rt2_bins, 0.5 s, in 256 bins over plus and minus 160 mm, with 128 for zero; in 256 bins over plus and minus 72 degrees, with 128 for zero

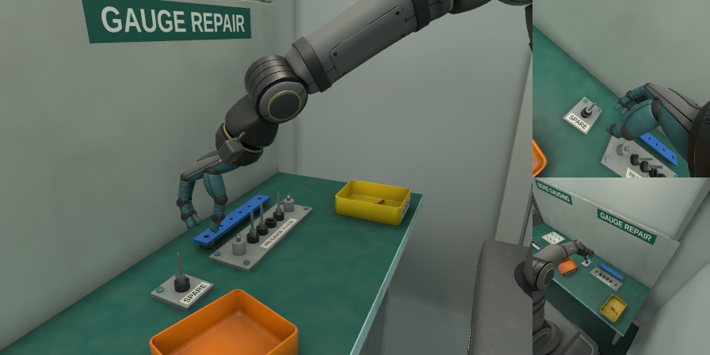R 528 185 900, 0 11 -99, 100 -2 0, 25, tips 13 21 104, 20 58 106, 6 58 105. Base. Camera 199 552 1142, 48 -80 -35, -86 -51 -3

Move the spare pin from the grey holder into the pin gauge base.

0 137 147 82 122 128 130 177 128 128 128 128 128 128 128 128 128 128 128 128
